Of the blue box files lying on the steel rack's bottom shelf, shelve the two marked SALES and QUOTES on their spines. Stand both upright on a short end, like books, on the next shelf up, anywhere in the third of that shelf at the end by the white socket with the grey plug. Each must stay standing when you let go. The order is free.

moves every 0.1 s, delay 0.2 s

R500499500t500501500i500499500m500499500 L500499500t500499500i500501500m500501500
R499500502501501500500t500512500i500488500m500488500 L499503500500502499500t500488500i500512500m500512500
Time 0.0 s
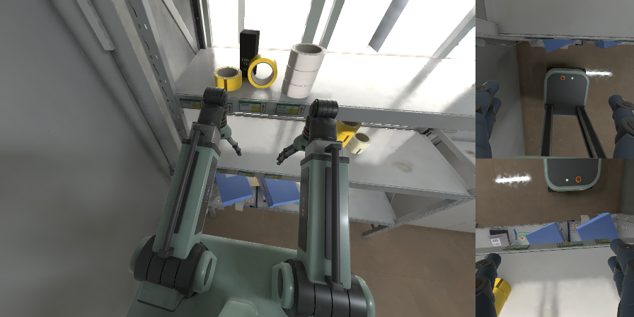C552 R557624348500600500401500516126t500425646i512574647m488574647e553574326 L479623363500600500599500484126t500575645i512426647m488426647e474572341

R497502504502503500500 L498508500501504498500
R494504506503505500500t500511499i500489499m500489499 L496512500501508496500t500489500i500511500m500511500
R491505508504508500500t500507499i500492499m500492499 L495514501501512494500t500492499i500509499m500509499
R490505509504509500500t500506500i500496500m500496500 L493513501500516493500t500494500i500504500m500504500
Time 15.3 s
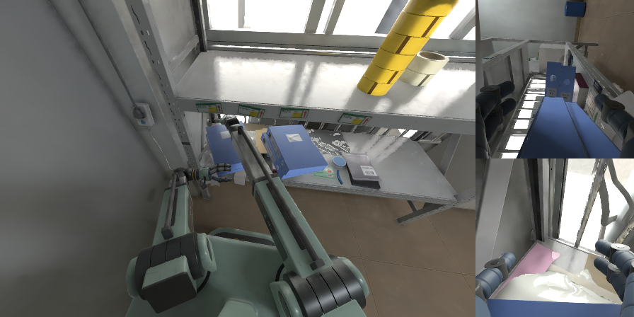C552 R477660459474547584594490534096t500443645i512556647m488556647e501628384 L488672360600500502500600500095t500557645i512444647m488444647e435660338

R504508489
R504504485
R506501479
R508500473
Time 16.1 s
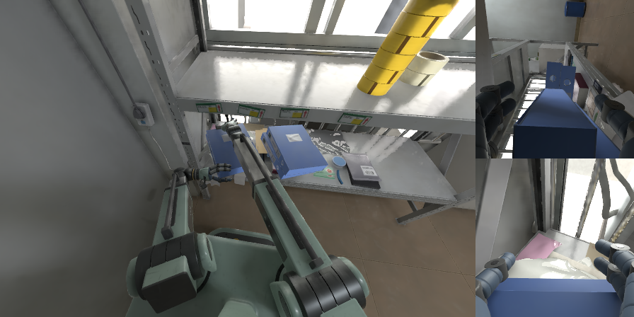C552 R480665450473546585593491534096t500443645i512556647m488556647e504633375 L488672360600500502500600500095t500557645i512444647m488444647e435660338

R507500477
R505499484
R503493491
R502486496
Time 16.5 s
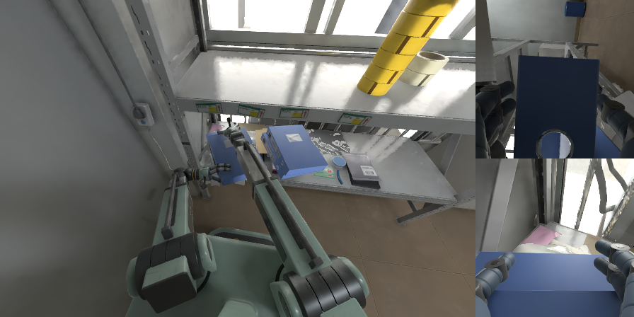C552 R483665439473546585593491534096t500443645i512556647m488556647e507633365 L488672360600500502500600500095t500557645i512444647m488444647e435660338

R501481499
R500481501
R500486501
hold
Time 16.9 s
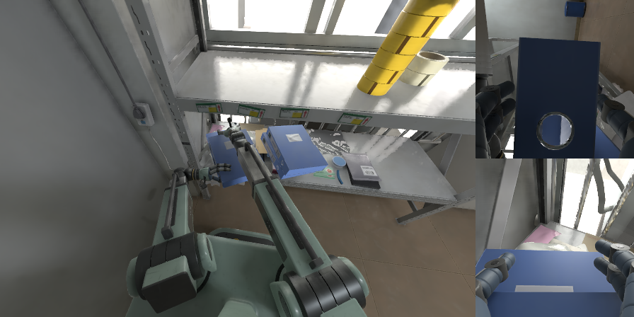C552 R484662437473546584593491535096t500443645i512556647m488556647e508630362 L488672360600500502500600500095t500557645i512444647m488444647e435660338

hold
hold
R505492496500502501500 L504500501501500501500t500492500i500503499m500503499
R512484492500503502500 L507500502501500502500
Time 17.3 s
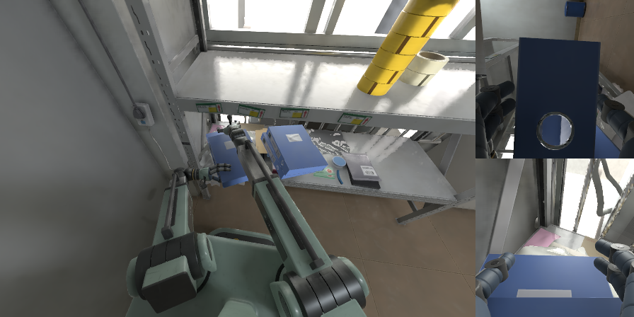C552 R484658437473546585593491535096t500443645i512556647m488556647e508627362 L488672360600500502500600500095t500557645i512444647m488444647e435660338

R525477485500506504500 L506500502i500504500m500504500
R536474480500508504500 Lt500498500i500505500m500505500
R547477477500511504500 Li500506500m500506500
R555481476499512504500
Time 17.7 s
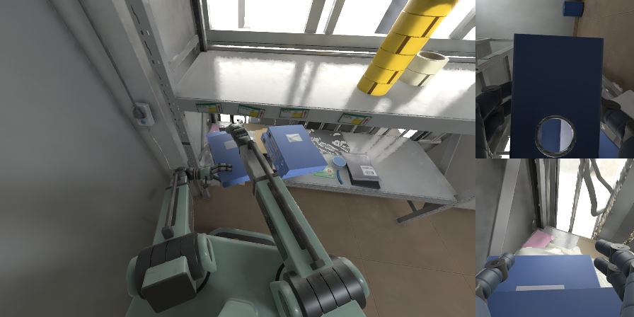C552 R489653434476546586595494530096t500443645i512556647m488556647e510624359 L490673361600502502498600501085t500550645i512448646m488448646e436659338

R559488477498512503500 Lt500498500i500505500m500505500
R561492478497511502500 Li500505500m500505500
R561495479497511502500 Lt500497500i500506500m500506500
R562497479497511502500 Lt500497500i500505500m500505500
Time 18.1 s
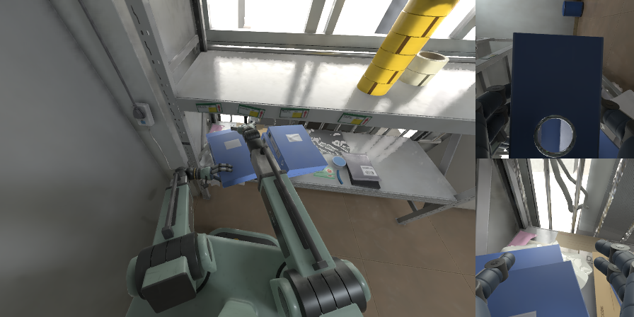C552 R508647426486546588599498517096t500443645i512556647m488556647e521618349 L490673361600502502498600501078t500549645i512454646m488454646e436659339

R562500479497511501500 Lt500496500i500505500m500505500
R562501479496511501500 Li500505500m500505500
R562502479496511501500 Lt500496500i500505500m500505500
R562502480496511501500 Lt500495500i500505500m500505500
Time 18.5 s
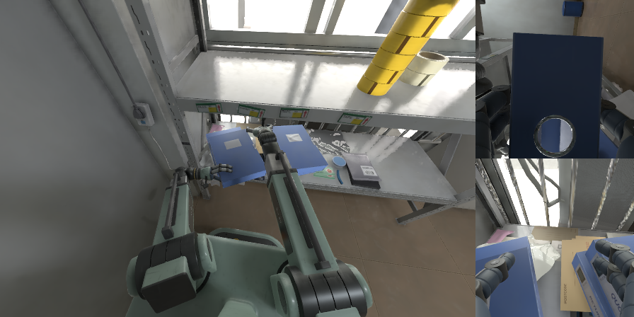C552 R531646419496549587600501504096t500443645i512556647m488556647e534616342 L490673361600502502498600501069t500546645i512460646m488460646e436659339

R562502480496511501500 Lt500495500i500505500m500505500
R561502480495512501500 Lt500495500i500505500m500505500
R561502479495512500500 L501496500t500495500i500499500m500499500
R561502479495511500500 L501492500t500495500i500499500m500499500
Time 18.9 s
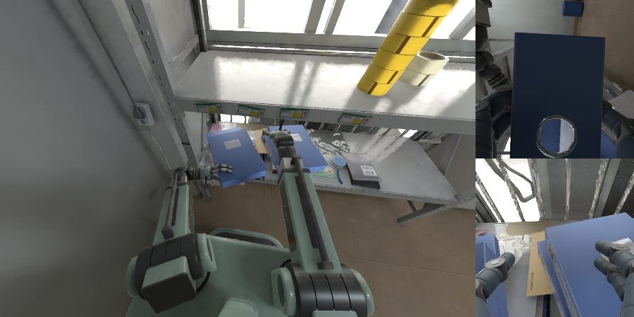C552 R553648412507554584600502491096t500443645i512556647m488556647e547614336 L490673361600502502498600501059t500541645i512464646m488464646e436659339

R559502479495511500500 L501486500t500495500
R556502480496510501500 L500481500t500489498i500509499m500509499
R548502482496509501500 L500479500t500478494i500519496m500519496
R541501485497508500500 L500481500t500469489i500527493m500526493
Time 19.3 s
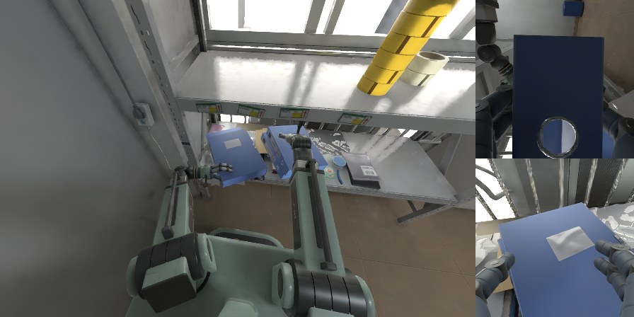C552 R574649404517559579597502477096t500443645i512556647m488556647e559613332 L490670361600502502498600501056t500537646i512464647m488464646e436657338

R531501488497506500500 L500487500t500469490m500523494
R523500491498504500500 Lt500468489i500527493m500524494
R513500495499503500500 L500497500501500499500
hold
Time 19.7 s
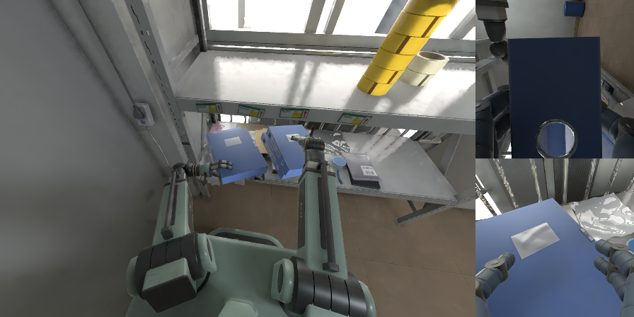C552 R588649399524562575595501469096t500443645i512556647m488556647e567612329 L490664361600503502497600500052t500535645i512466646m488467646e436652338

hold
R500499500
hold
hold
R508499496499501500500 L505491499499501501500
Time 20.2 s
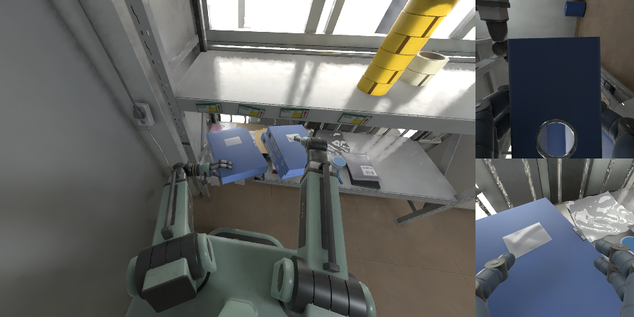C552 R591649398525562574594501467096t500443645i512556647m488556647e569612329 L490664361600502502498600500052t500535645i512466646m488467646e436652338

R518500492499503500500 L511481499496503501500
R532500486498506501500 L519468498491505502500
R543501481497508501500 L525458498487506503500
R551501476497509501500 L529450496483507504500
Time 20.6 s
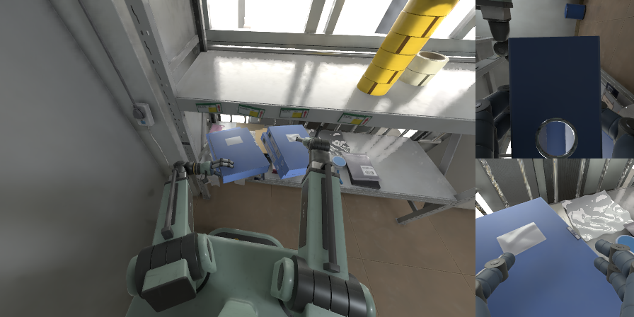C552 R594650397527563573594501465096t500443645i512556647m488556647e570612328 L492660360600503500497600497052t500535645i512466646m488467646e437650338

R554501472497510500500 L530446496482507505500
R555501469497511500500 L528445495481507505500
R554501467497511500500 L524445495480506505500
R554501466497511500500 L520444494479505504500
